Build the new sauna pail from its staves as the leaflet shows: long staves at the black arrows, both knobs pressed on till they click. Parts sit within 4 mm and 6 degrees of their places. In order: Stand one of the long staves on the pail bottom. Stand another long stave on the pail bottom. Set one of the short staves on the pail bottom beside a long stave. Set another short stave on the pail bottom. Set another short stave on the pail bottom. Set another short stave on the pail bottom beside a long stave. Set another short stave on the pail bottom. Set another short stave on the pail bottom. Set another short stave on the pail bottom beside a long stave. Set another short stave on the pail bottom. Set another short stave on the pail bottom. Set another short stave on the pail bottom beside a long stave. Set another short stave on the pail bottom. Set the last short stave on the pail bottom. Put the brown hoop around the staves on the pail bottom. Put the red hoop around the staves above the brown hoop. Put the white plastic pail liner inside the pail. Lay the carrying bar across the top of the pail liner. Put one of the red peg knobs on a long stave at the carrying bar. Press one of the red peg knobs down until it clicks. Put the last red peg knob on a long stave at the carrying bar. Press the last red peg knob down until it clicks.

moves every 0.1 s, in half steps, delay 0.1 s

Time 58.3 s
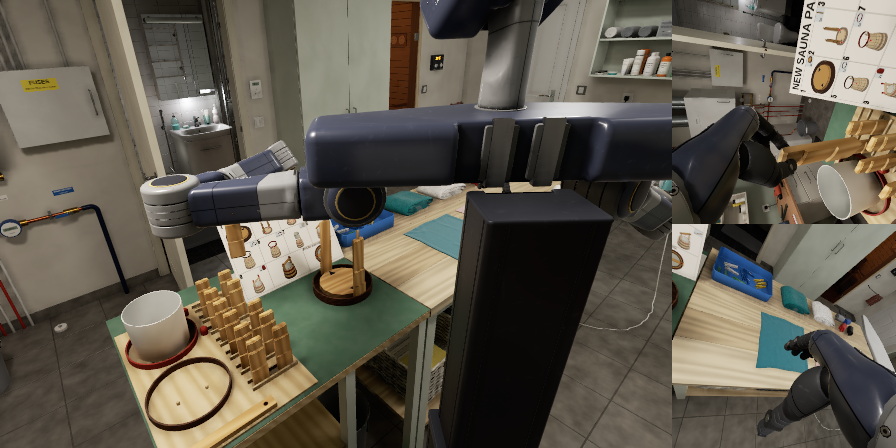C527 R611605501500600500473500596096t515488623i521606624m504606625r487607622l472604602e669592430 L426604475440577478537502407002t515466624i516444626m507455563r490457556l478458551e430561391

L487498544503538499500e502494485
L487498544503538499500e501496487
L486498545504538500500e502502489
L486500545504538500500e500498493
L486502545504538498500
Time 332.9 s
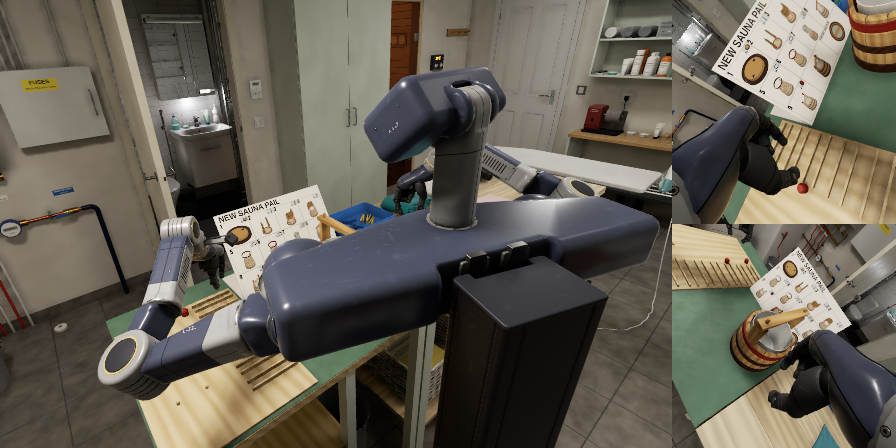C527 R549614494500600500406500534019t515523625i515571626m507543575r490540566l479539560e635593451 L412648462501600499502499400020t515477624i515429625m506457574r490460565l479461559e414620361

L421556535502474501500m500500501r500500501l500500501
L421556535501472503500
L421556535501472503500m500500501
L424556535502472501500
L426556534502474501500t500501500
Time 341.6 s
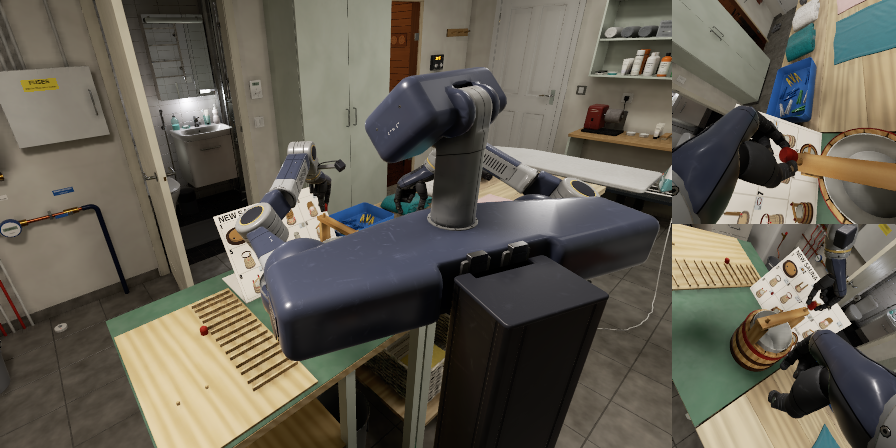C527 R549615495500600500406500534019t515523625i515571626m507543575r490540566l479539560e635593451 L486623528500600501470501404007t515468625i515437626m506456569r490459562l479460556e456594431

hold
hold
L498506496499500497500
L496510495500500496500e494506498
L496512495e492506497
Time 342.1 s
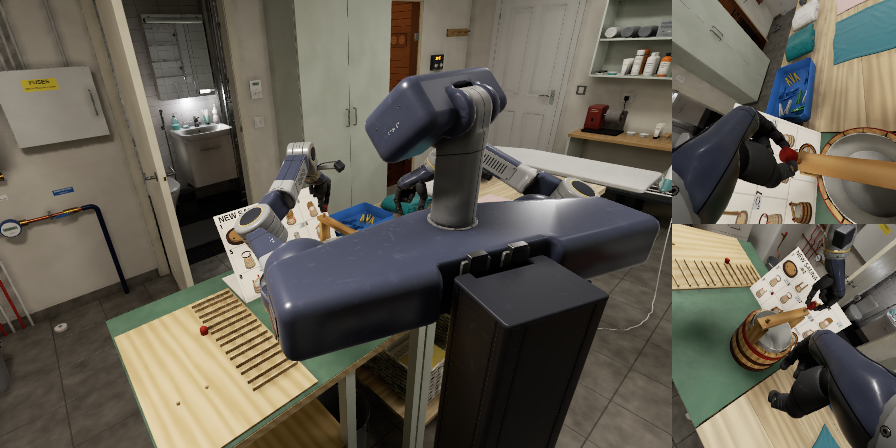C527 R549614495499600500406500534019t515523625i515571626m507543575r490540566l479539560e635593451 L485624527501600500470501404007t515468625i515437626m506456569r490459562l479460556e455594431

L499512494e497506498
L500510496
L499508497
hold
L499500494
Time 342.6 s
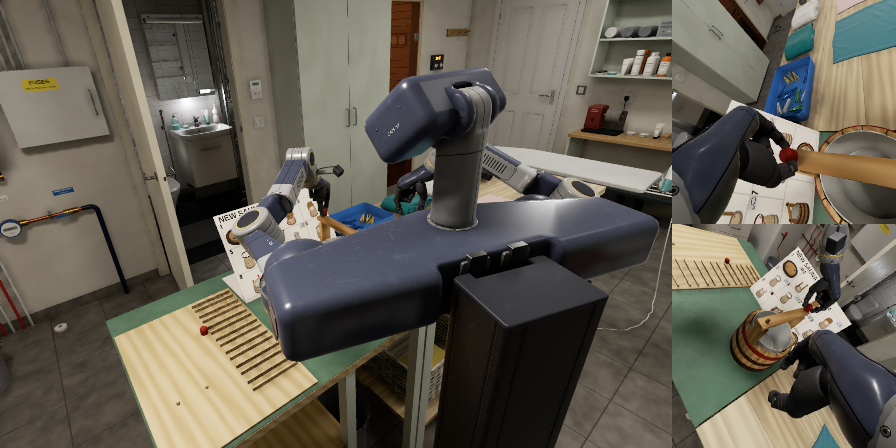C527 R549614495500600500406500534019t515523625i515571626m507543575r490540566l479539560e635593451 L485627527502600501470501404007t515469625i515437626m506456569r490459562l479460556e454596430

hold
hold
L499504497
L500508496502500501500t501497499i500503499
L500506496t500499500i500501500
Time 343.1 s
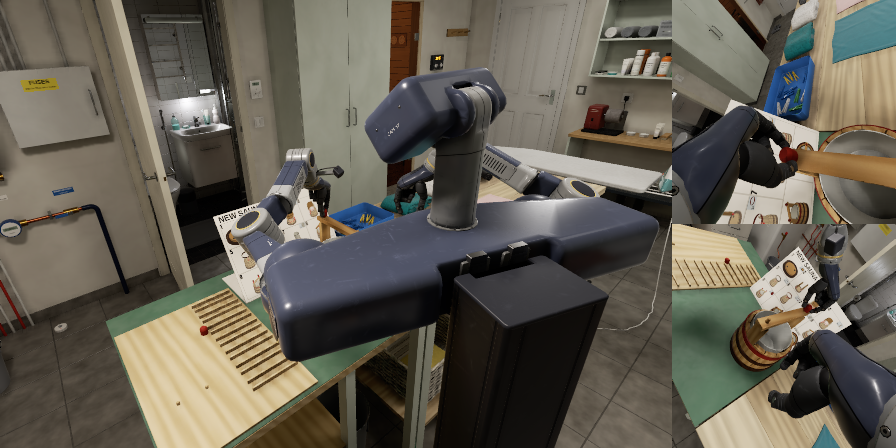C527 R549614495500600500406500534019t515523625i515571626m507543575r490540566l479539560e635593451 L485628527502600501470501404007t515469625i515437626m506456569r490459562l479460556e453596430

Lt500501500i500499500
Lt500502500i500498500
Lt500503500i500497500
Lt500504500i500495500
Lt500507500i500494500m500500502r500500502l500500502
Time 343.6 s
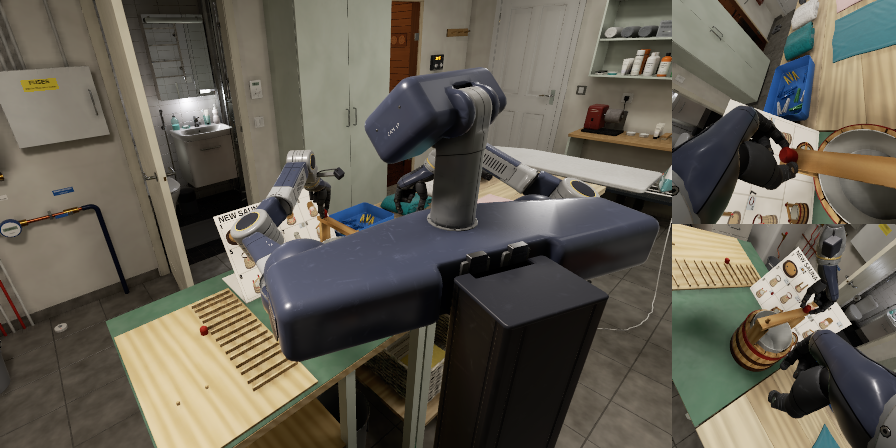C527 R549615495500600500406500534019t515523625i515571626m507543575r490540566l479539560e635593451 L485628527501600501470502404011t515471625i515434626m506456569r490459562l479460556e453597430

Ll500501502
Lm500500502l500501503
Lm500500502r500500502
Lm500500502
Lm500500502
L498496496m500500502r500501501l500500501
L498482496
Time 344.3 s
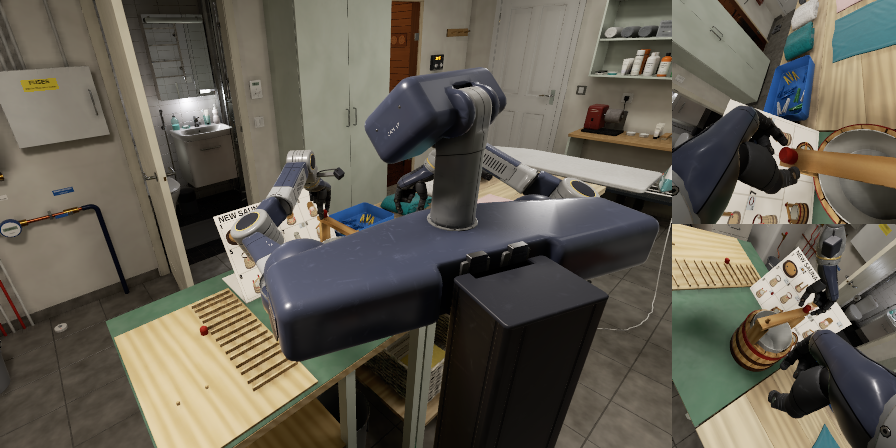C527 R549615495500600500406500534019t515523625i515571626m507543575r490540566l479539560e635593451 L485628527501600501470502404020t515477625i515429626m506457573r490459565l479461559e453597430

L498468496504500498500
L498470496511500493500
L494478494518500490500
L493484493520500487500
L494486494521500485500
